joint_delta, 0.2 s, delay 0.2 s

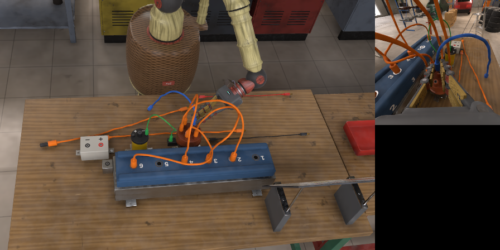R joints -28 17 45 80 -68 75 -38, 623 31 1015, 30 -85 -42, -94 -33 -2, 15. Torso joints 220. Base. Camera 1589 -351 2262, -59 21 -78, 20 97 11

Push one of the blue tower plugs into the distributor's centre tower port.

R507503502499494494502485 B500500500
